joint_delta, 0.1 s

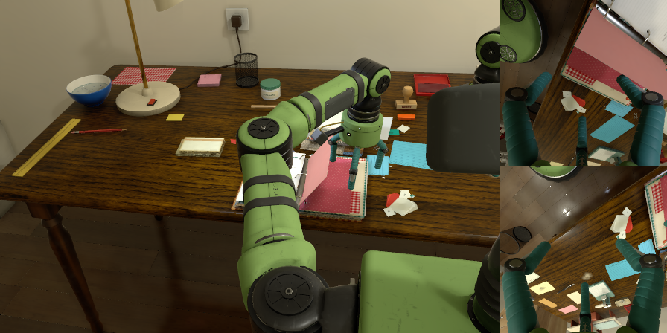R joints 103 16 -82 67 -83 105 -127, 545 -72 936, 0 0 -100, 0 100 0, 102. L joints 98 22 -91 63 92 -97 8, 586 153 853, 0 7 -100, 55 83 6, 102. Torso joints 560. Camera -276 153 1490, 78 21 -58, 21 -97 -7

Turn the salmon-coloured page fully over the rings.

R500500500500500500500501 L507537500539514501380500
